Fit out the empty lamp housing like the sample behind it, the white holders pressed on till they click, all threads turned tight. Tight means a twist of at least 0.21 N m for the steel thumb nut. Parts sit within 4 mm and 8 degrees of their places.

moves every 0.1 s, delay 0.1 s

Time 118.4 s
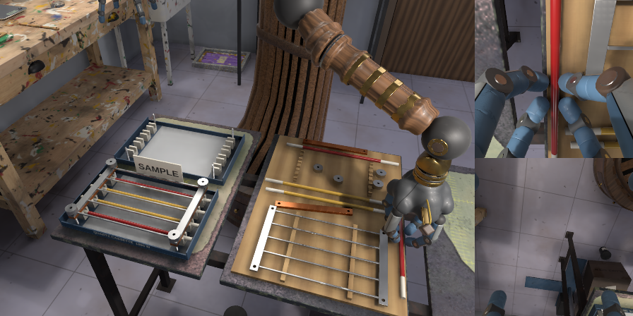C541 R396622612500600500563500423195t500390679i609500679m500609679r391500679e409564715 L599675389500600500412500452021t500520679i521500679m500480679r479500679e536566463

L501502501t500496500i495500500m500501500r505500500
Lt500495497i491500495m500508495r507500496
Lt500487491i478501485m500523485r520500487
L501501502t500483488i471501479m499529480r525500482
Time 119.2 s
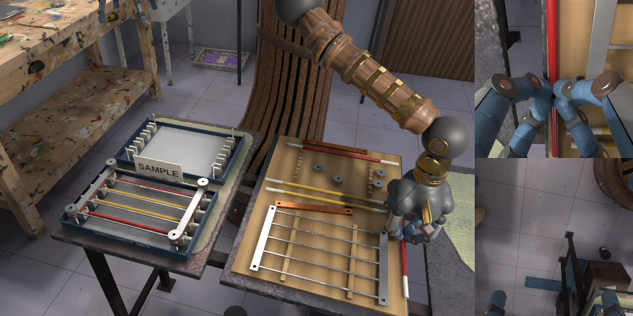C541 R396622612500600500563500423195t500390679i609500679m500609679r391500679e409564715 L599674389500600500412500452005t500512676i512498676m502488676r488502675e535565462

L500490500t500488492i480504487
L500488500
L500481501i480505487m497518489r517496489
L500474502
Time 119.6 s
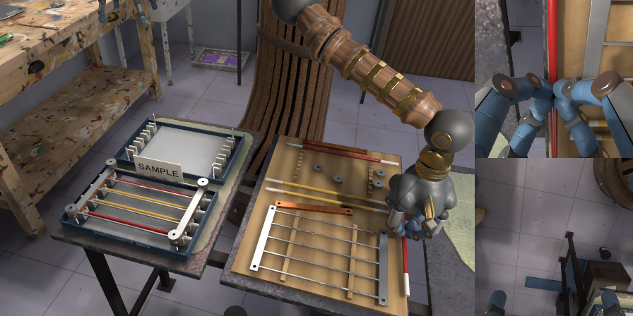C541 R396622612500600500563500423195t500390679i609500679m500609679r391500679e410564715 L599670389501600500412500452005t500512675i512498676m502488676r488502675e534564462

L497470505500501500500
L491471510500503500500e479487501
L483478517501505500500i479505485m496519487r519495487e472491507
L475486524501506500500t500486491i476506483m496522485r522495485e465496514
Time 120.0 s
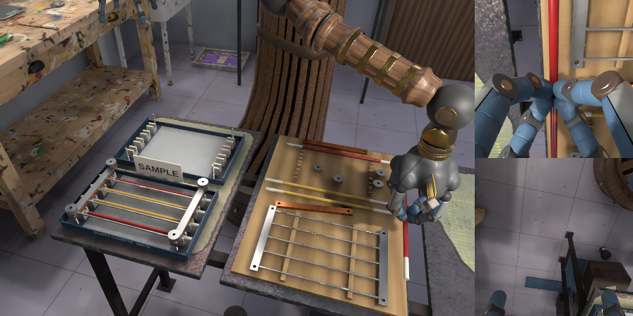C541 R396622612500600500563500423195t500390679i609500679m500609679r391500679e410564715 L596658392500600499411500454005t500512675i512499676m502488676r488502675e527559462

L467494532501508500500t500483489i473506480m496525482r525494482e458501522
L460498538501510500500t500482488i471506478m496527481r527494480e453504529
L457499540501513500500e453506534
L457499539501515500500m496526481e456506537
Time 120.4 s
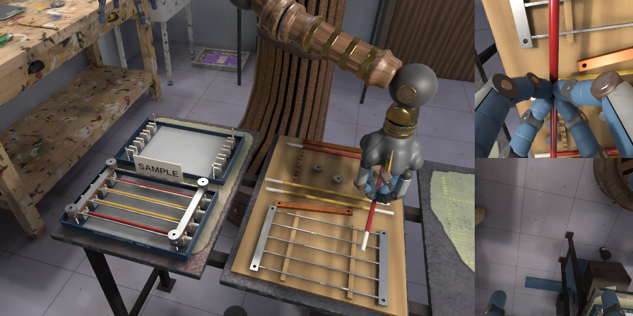C541 R396622612500600500563500423195t500390679i609500679m500609679r391500679e409564715 L581656406500600499406500467004t500512675i512499676m502488676r488502675e508558471

L457500538501516500500t501483489m495525482r526494481e459505539
L457501536501517501500i472507479r525493481e462505540
L456501535501517501500e465504542
L456500533501517500500e467502543
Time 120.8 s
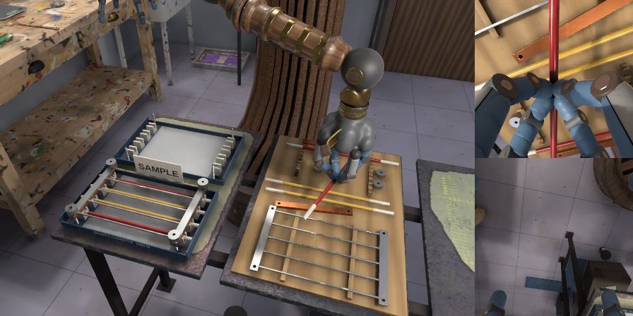C541 R396622612500600500563500423195t500390679i609500679m500609679r391500679e409564715 L561656421500600499400500491004t500512675i512499676m502488676r488502675e489561489

L455500531501517500500
L455500529501517500500t501484489i473508479m495524483r525492482
L455501527501517500500
L454501525501517501500t501486491i476509483m494521486r522492485e479498542
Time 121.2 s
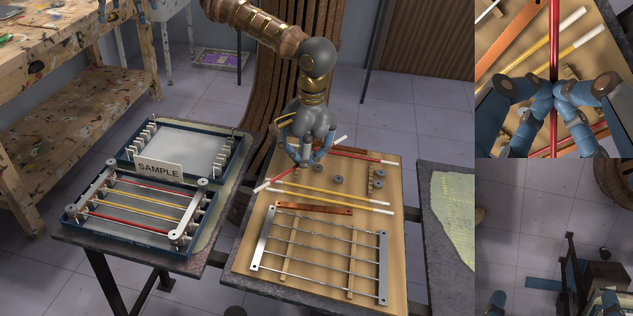C541 R396622612500600500563500423195t500390679i609500679m500609679r391500679e409564715 L541656435501600499401501517004t500512675i512499676m502488676r488502675e475562509

L453500523501517501500t501488492i479509485m494518488r519492487e481495540
L453500521501517500500t501487492i477509484m494519488r520491486
L453500519501516500500t501488493i479509485m494518489r519491487
L452500517501516501500t501491494i482510487m493514491r515491489
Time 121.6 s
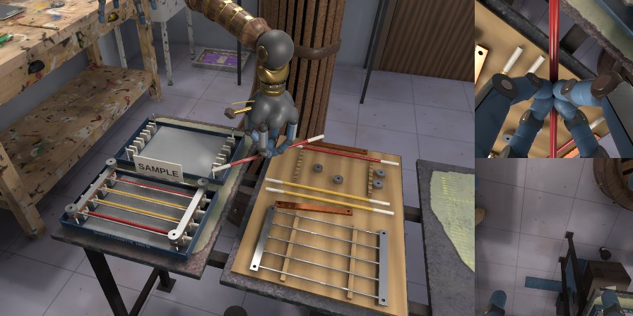C541 R396622612500600500563500423195t500390679i609500679m500609679r391500679e409564715 L520656444501600499409501542004t500512675i512499676m502488676r488501675e467561528

L451500514501517501500t501491494
L450500513501517501500t501491494i482510488r515491490e493495530
L449500512500517501500e494494527
L450499510500516501500t501490494i481510487r516490489e495495524
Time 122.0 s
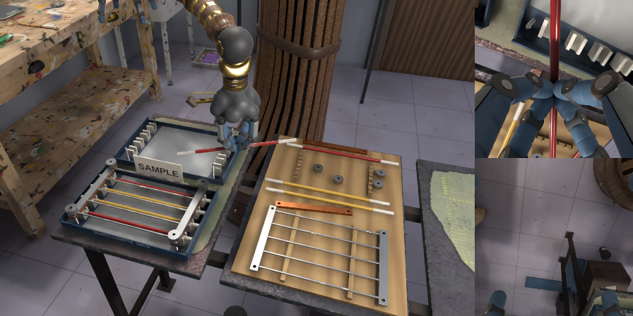C541 R396622612500600500563500423195t500390679i609500679m500609679r391500679e409564714 L494656451500600500425500566005t500512676i512499676m502488676r488501675e462559547

L450499509500516500500e497497520
L449500508500516500500
L448501507500514501500
L450503506500511501500t501488493i479511486m492516490r518490488
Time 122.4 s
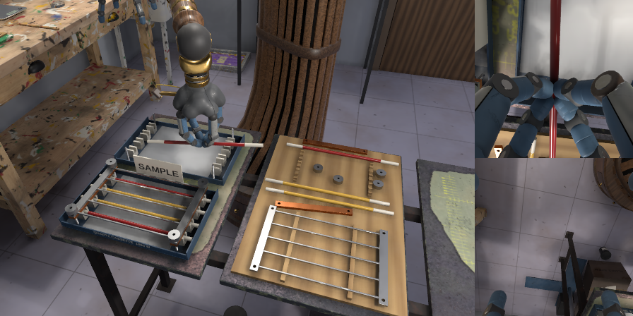C541 R396622612500600500563500423195t500390679i609500679m500609679r391500679e409564714 L474656454501600500440501580005t500512676i512499676m502488676r488501675e461559553

L457503505500508501500t501490494i481512487m492515491r516489489
L466503504500507501500t501487492i478511484m492518489r520490486
L477503502500505501500t501485490i475511482m492520486r522490484e499498498
L487503501500504501500t501490493i482512487m492514491r516489489
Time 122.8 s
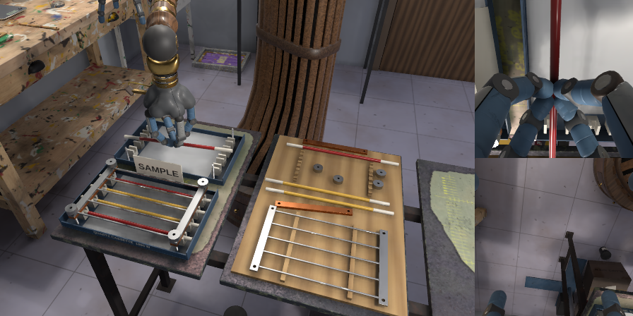C541 R396622612500600500563500423195t500390679i609500679m500609679r391500679e409564714 L456657456501600500451500587004t500512676i512499676m502488676r488501676e461559556

L495501500t501490494
Lt501490494m491513492
Lt501489493i481512486m491514491
Lt501489493
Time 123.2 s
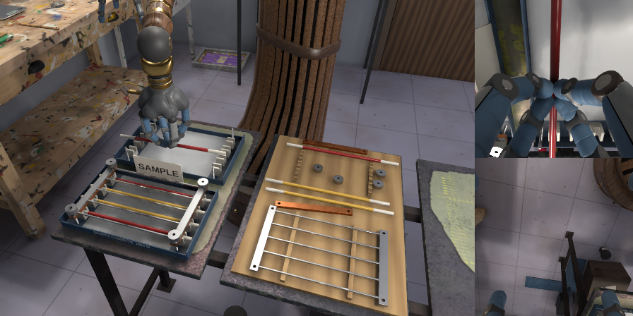C541 R396622612500600500563500423195t500390679i609500679m500609679r391500679e409564714 L454658456500600500453500588005t500512676i513499676m501488676r488501676e461558556

Lt501489493
Lt501489493i481513486r517488488
Lt501489493
L503500499t501489493
Lt501489493
Lt501489493m490514491
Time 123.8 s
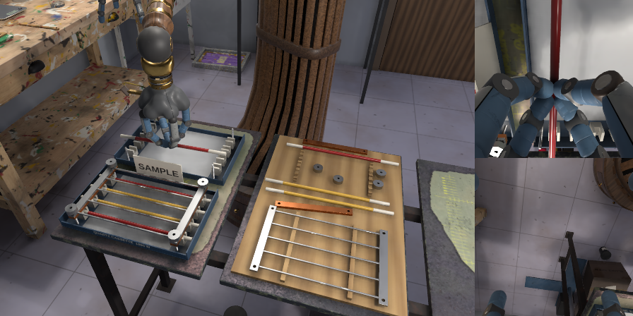C541 R396622612500600500563500423195t500390679i609500679m500609679r391500679e409564714 L454658456500600500453500588005t500512676i513499676m501488676r488501676e461558556

Lt501489493
Lt501489493
L501500500t501489493r517487488
L501502499501499501500t501489493
L501507499501499502500t502489493
L501511499501499503500t502489493
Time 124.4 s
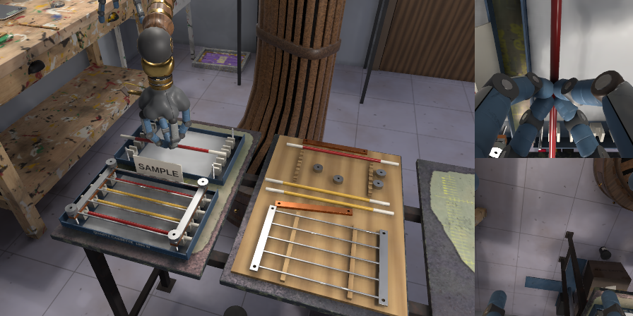C541 R396622612500600500563500423195t500390679i609500679m500609679r391500679e409564714 L454659456499600500452499588005t500512676i513499676m501488676r488501676e461558555

L500514500t502489493
L500514500t502489493m489514491
L501512501t502489493
L502508500t502489493
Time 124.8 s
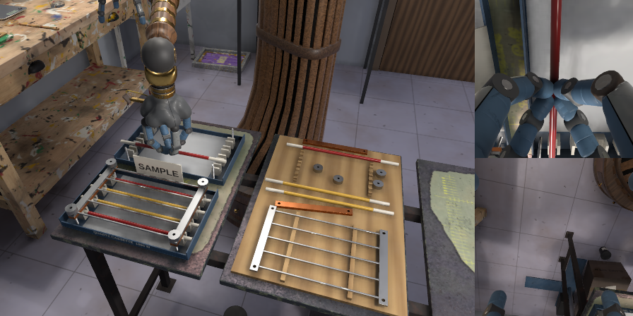C541 R396622612500600500563500423195t500390679i609500679m500609679r391500679e409564714 L453665456497600501452497587005t500512675i512499676m501488676r488501676e462561553

L501506500t502489493
L501505500t502489493
L502505500t502489493
L502505500t502489493
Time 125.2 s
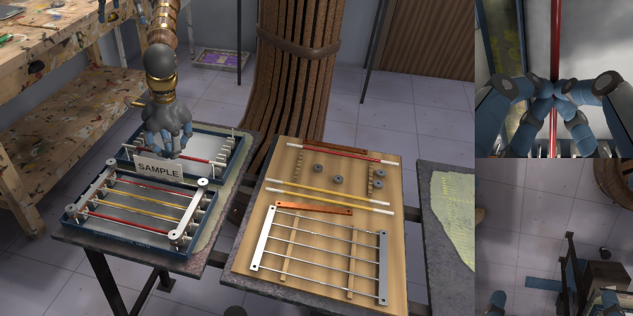C541 R396622612500600500563500423195t500390679i609500679m500609679r391500679e409564715 L453668456497600501452497587005t500512675i512499676m501488676r488501676e463563553

L501505500t502489493e500500496
L501505500t502489493
L501504500t502489493
L501504499t502488492i479513485m488515490r519486486
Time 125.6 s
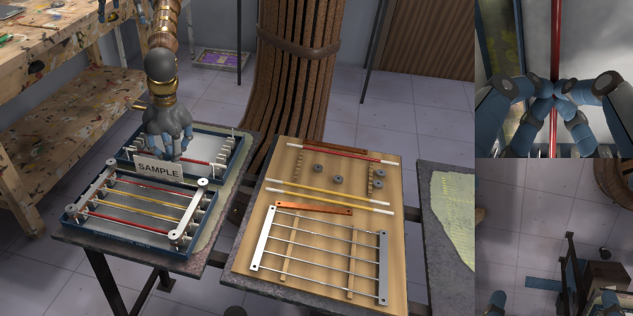C541 R396622612500600500563500423195t500390679i609500679m500609679r391500679e409564714 L454671456497600501452498587005t500512676i513499676m501488676r488501675e463563552

Lt502485490i476513482m489518488r523486483
Lt502488492i479513485m489515490r520486485
L501500499t502485490i476513482m489519487r523486482
Lt502483489i473513479m489522485r526487480
Lt502482487i471513477m489524483r528487477
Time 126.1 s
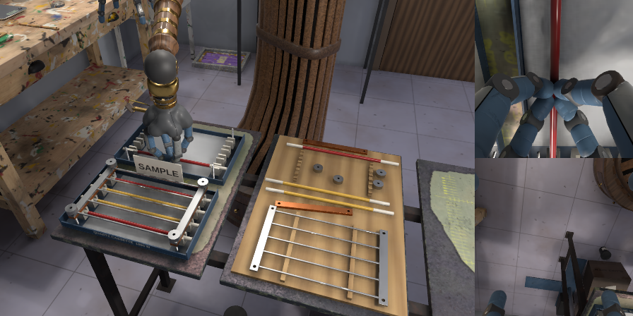C541 R396622612500600500563500423195t500390679i609500679m500609679r391500679e409564714 L454672456497600501452497587004t500512675i512499676m501488676r487501676e464564552

Lt501490494i484504490m496513492r515496490
L501501499t500501500i500500501m500500501r500499500
L501500499i501500500m500499500r499500500
L501499499t500502500i502500500m500498500r498499500
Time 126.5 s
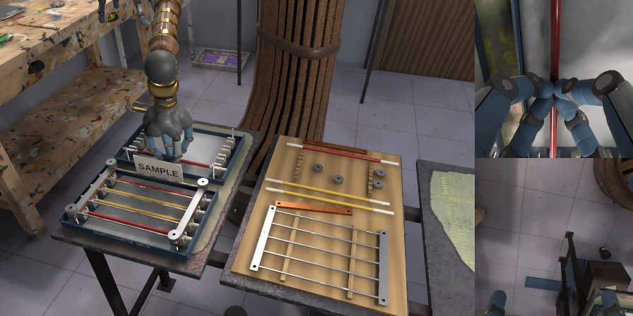C541 R396622612500600500563500423195t500390679i609500679m500609679r391500679e409564714 L454672456497600501452497588006t500513676i513499677m501487676r487502676e464564552

L501497499t500502499i502500499m500498499r498499499
L501493499t500503500i503500500m500497500r497499500
L501486500t500508501i508500500m499492501r492499501
L501479500t500508502i509501501m499491502r489498502
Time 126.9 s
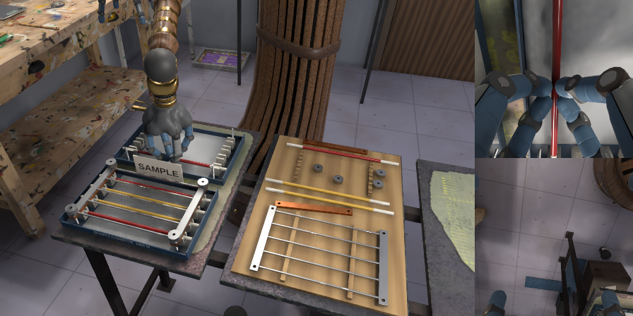C541 R396622612500600500563500423195t500390679i609500679m500609679r391500679e409564714 L453670456497600501452497587012t500517676i516499677m501485676r483501676e463563552

L502474500t500507502i508501502m499492502r492499502
L502473500t500503502r496499502e494486503
L504477500t500502501i502500501m500499501r498500501e495487501
L507484498t500495498i492500496m500508496r508500496
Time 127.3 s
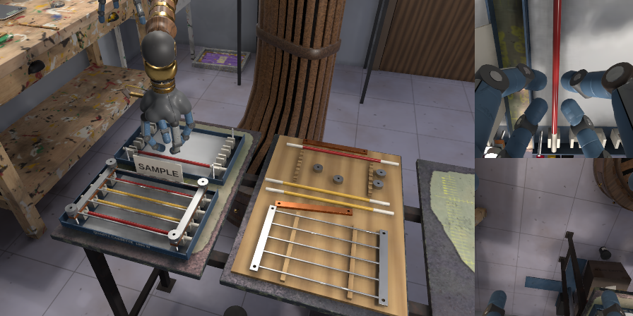C541 R396622612500600500563500423195t500390679i609500679m500609679r391500679e409564714 L453659456496600501452497588029t500525678i525500678m500476678r474500678e461559554

L515491494t500499501i499500501m500501501r501500501
L524496491t500498499i496500498m500504498r504500498
L534499488500499500500t500491495i487500493m500513493r513500493
L542500484t500499500i499500500m499500500r501500500e503506484
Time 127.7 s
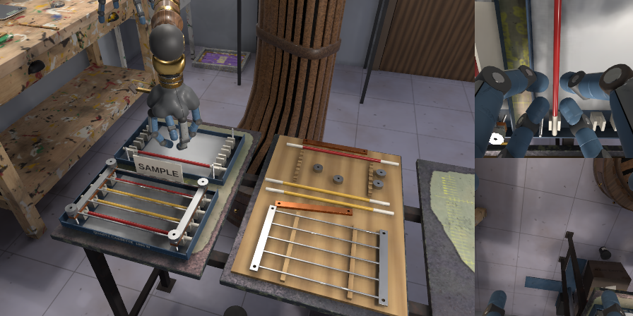C541 R396622612500600500563500423195t500390679i609500679m500609679r391500679e409564714 L461656453497600501452497587022t500522677i520500677m500480677r478500677e461557553

L549500482500500499500t500496499i494500498m500506498r506500498e504507479
L553500481t500493496i489500494m500510494r510500494e506509476
L555500480t500504503i507500504m500492504r494500504e508510474
L555500479t500508504e510510471
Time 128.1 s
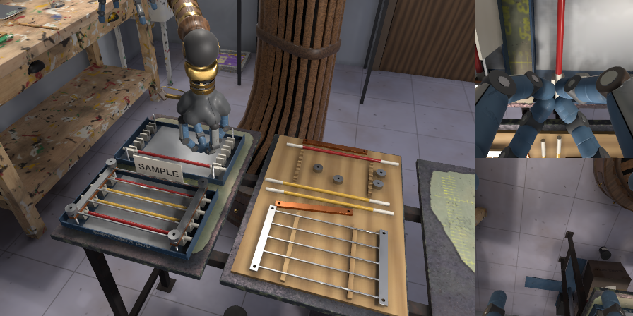C541 R396622612500600500563500423195t500390679i609500679m500609679r391500679e409564715 L483656445498600501451498587006t500514674i511501673m500489672r488501672e463560545

L555500480e511511470
L555500480e512511470
L554499480499500499500e514511469
L554499480e516510468
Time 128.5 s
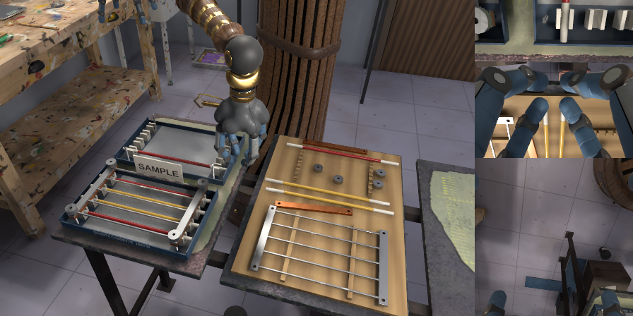C541 R396622612500600500563500423195t500390679i609500679m500609679r391500679e409564715 L506656437498600501451498587027t500523679i522500679m500477679r477500679e467565532

L555501480e518510466
L555503480500499499500e520510464
L553504480
L550506481
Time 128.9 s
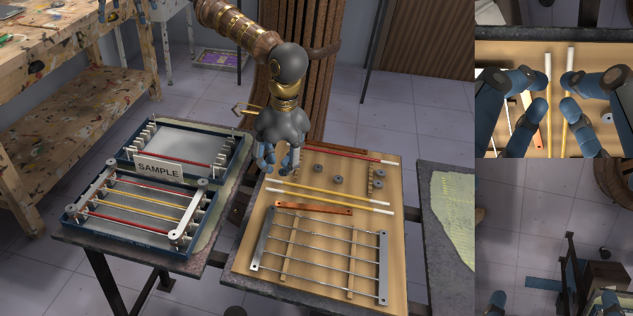C541 R396622612500600500563500423195t500390679i609500679m500609679r391500679e410564715 L530657428499600501451499587027t500523679i523500679m500477679r477500679e475569517

L545507484
L537508487
L527507491499500499500e514505485
L518505494
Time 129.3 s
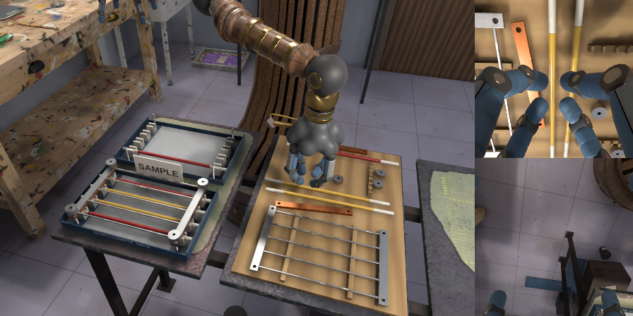C541 R396622612500600500563500423195t500390679i609500679m500609679r391500679e410564715 L549660421499600501451499587027t500523679i523500679m500477679r477500679e487574503

L509502497
hold
hold
L501499500
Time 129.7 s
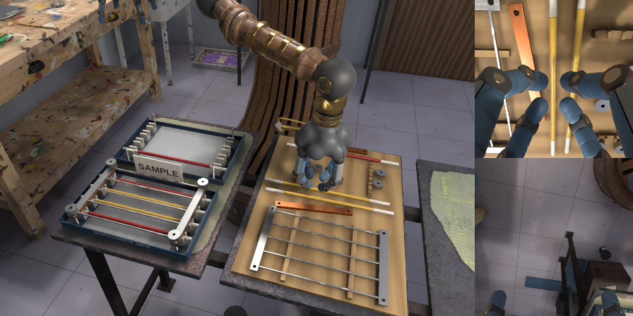C541 R396622612500600500563500423195t500390679i609500679m500609679r391500679e410564715 L551661420500600500451500587027t500523679i523500679m500477679r477500679e488575501

hold
L501501500
L501503500
L501507501
L501511501
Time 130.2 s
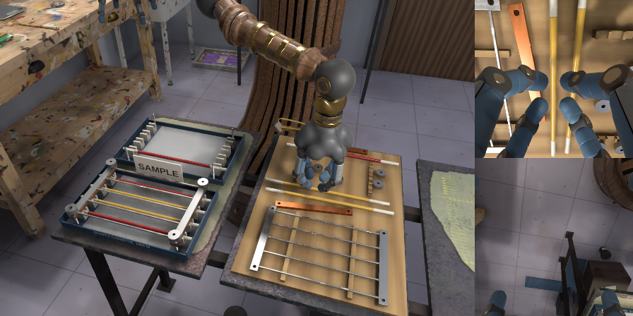C541 R396622612500600500563500423195t500390679i609500679m500609679r391500679e410564715 L551661420500600500451500587027t500523679i523500679m500477679r477500679e488575502

L501516501
L501521500
L502522500
L501518500e504505500
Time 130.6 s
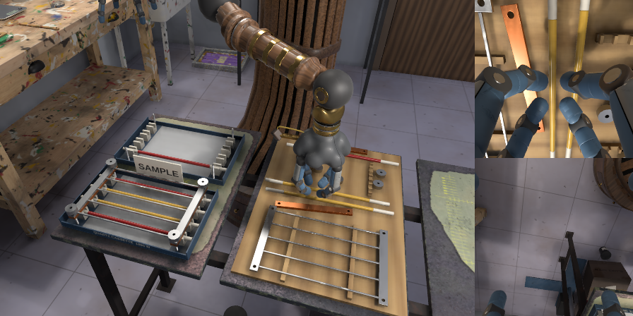C541 R396622612500600500563500423195t500390679i609500679m500609679r391500679e410564715 L551668420500600500451500587027t500523679i523500679m500477679r477500679e490578502

L501513501
L501508500
L501505501t500496500i495500500m500505500r505500500
hold
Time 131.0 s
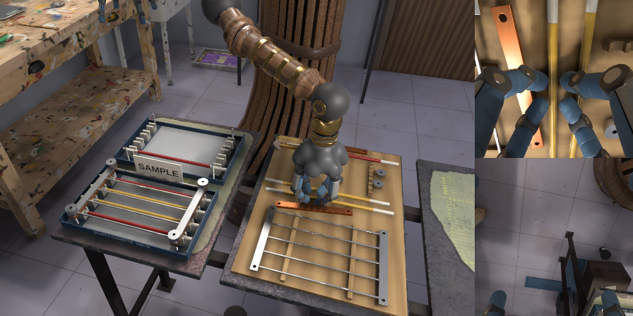C541 R396622612500600500563500423195t500390679i609500679m500609679r391500679e410564715 L551675420500600500451500587027t500523679i523500679m500477679r477500679e492580502

L501503500t500495500i495500500m500505500r505500500
Lt500496500i495500500m500505500r505500500
Lt500496500
Lt500496498i492500496m500507496r508500496
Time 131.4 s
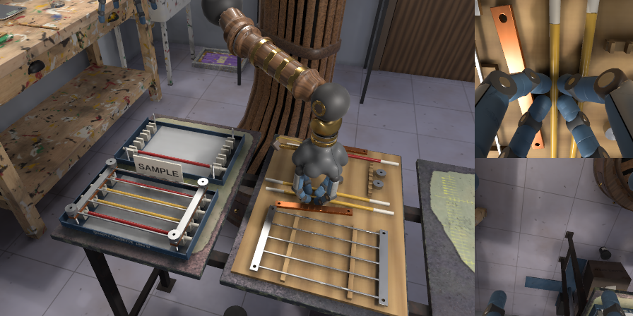C541 R396622612500600500563500423195t500390679i609500679m500609679r391500679e409564715 L551675420500600500451500587016t500518679i517500679m500482679r482500679e492580502

L501503501t500497497m500507495
Lt500499499i497500498m500503498r503500498
L501503501t500501501i502501501m499498502r498500501
Lt500502501i503501501m499496502r497499501
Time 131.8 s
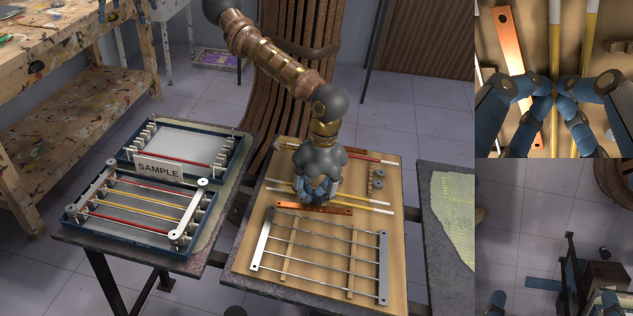C541 R396622612500600500563500423195t500390679i609500679m500609679r391500679e409564715 L551675420500600500451500587012t500517678i515500678m501485677r485501678e492580502

L501502500t500503501i504501501m499496501r496499501
L502500500t500504501i504501501m499495501r496499501
L501496500t500504501i505501501m499495501r495500501
L501489500t500507501i508500501m500493501r492500501
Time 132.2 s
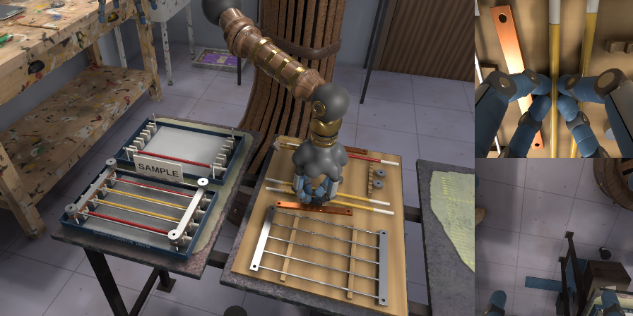C541 R396622612500600500563500423195t500390679i609500679m500609679r391500679e409564715 L551675420500600500451500587017t500519679i518500679m500482679r482501679e492580502

L501481501t500503500i505500500m500496500r495500500
L501476501i502500500r498499500
L501475500e493488497
L501479500
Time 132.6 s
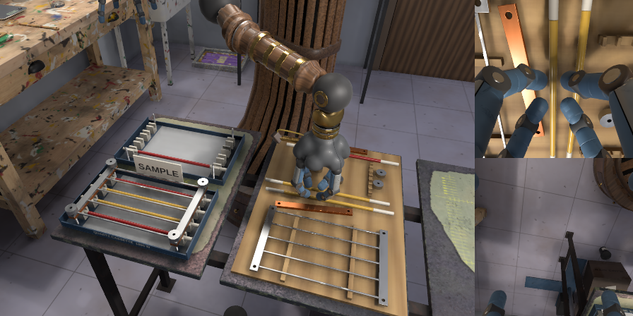C541 R396622612500600500563500423195t500390679i609500679m500609679r391500679e409564715 L551668421500600500451500587028t500524679i524500679m500476679r476500679e490578503

L501485500
L501493500m500501500
L501497500
hold
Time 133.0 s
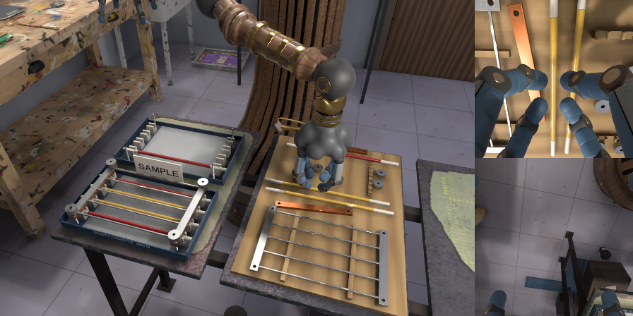C541 R396622612500600500563500423195t500390679i609500679m500609679r391500679e410564715 L551661420500600500451500587028t500524679i524500679m500476679r476500679e488575502

hold
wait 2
L504500503t500502500i502500500m500497500r498500500
L507500508
L511500516
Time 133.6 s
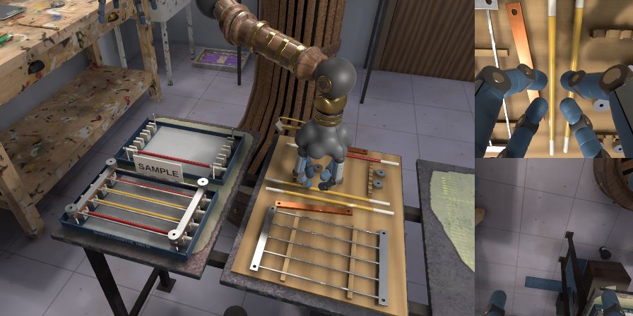C541 R396622612500600500563500423195t500390679i609500679m500609679r391500679e410564715 L552661421500600500451500587029t500525679i524500679m500476679r476500679e488575502

L516500523500501500500
L522500531e498507511
L525500537e498508512
L528500541e499510514
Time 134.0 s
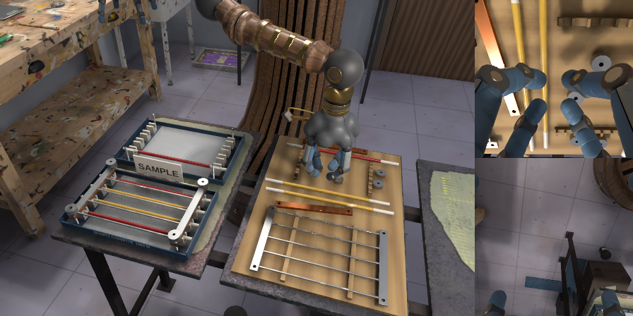C541 R396622612500600500563500423195t500390679i609500679m500609679r391500679e410564715 L559661433500600500451500587032t500526679i525500679m500474679r474500679e487578506

L530500543e501512514
L529500542501501500500e503512512
L527500540e504511511
L523500533e504509508
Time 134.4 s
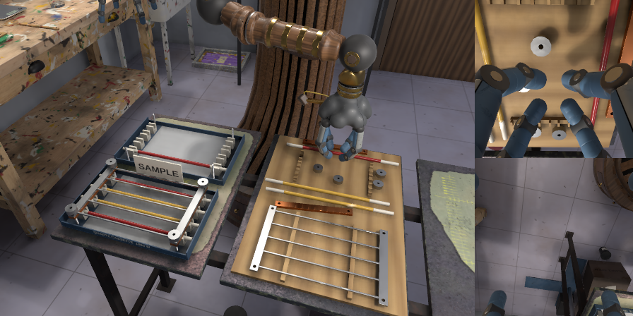C541 R396622612500600500563500423195t500390679i609500679m500609679r391500679e409564715 L571661451500600499452501588032t500526679i526500679m500474679r474500679e488583512

L519501525e504508506
L512501517e503505504
L508500511e501502502
L505500505
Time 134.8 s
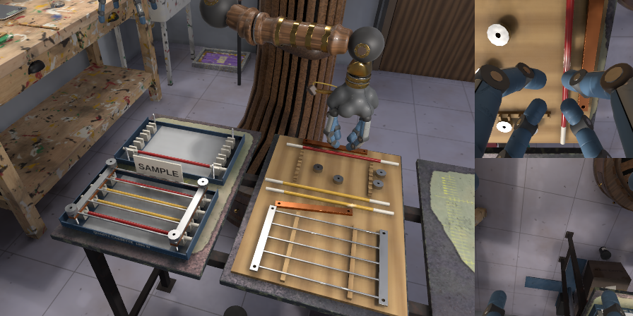C541 R396622612500600500563500423195t500390679i609500679m500609679r391500679e409564715 L577661461500600500452500588032t500526679i525500679m500474679r474500679e489586515

hold
L501500500500501500500
hold
hold
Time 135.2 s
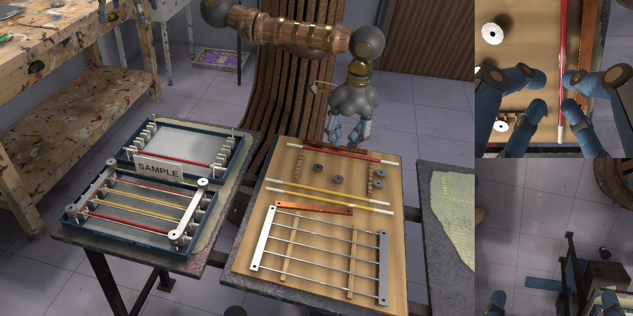C541 R396622612500600500563500423195t500390679i609500679m500609679r391500679e409564715 L578661462500600500453500588032t500526679i525500679m500474679r474500679e489587516

hold
hold
L501501500
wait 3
L501502500
